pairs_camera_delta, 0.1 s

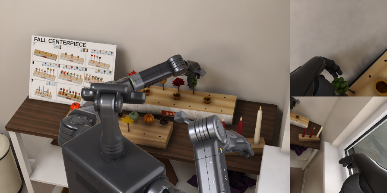R 219 178 1321, 6 77 64, 72 -47 51, 96, tips 15 -12 123, 21 106 124, 4 106 125, -13 107 122, -28 104 102. L 215 -69 2141, 14 65 75, -44 72 -54, 45, tips 15 -17 125, 24 -76 125, 6 -77 126, -10 -39 63, -22 -39 59. Base. Camera 1446, -6 -77 -63

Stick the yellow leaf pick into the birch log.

R: thumb thumb_x=+0 thumb_y=+0 thumb_z=+0 index index_x=+0 index_y=+0 index_z=+0 ring ring_x=+0 ring_y=+0 ring_z=+0 | L: position x=-2 y=-14 z=-12 grip=+1 thumb thumb_x=+0 thumb_y=+0 thumb_z=+0 index index_x=+0 index_y=+0 index_z=+0 middle middle_x=+0 middle_y=+0 middle_z=+0 ring ring_x=+0 ring_y=+0 ring_z=+2 little little_x=+0 little_y=+0 little_z=+1 | base forward=+0 left=+0 turn_left=+0.0
